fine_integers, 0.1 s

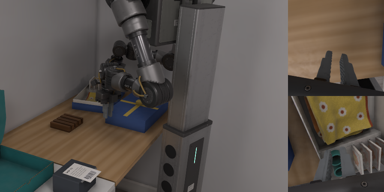R 527 -118 890, 25 0 -97, 82 54 21, 17. L 179 210 892, 2 -1 -100, -3 -100 1, 17. Base. Camera -917 1176 1560, 63 -69 -36, -72 -69 7
52687,-11830,88986,14053,25572,1745,1669,17938,20954,89225,31315,-415,336,1696,0,0,0

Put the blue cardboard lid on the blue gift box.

52816,-11774,88912,14057,25577,1722,1669,17527,21484,89174,31405,-133,40,1696,-2,1,-6
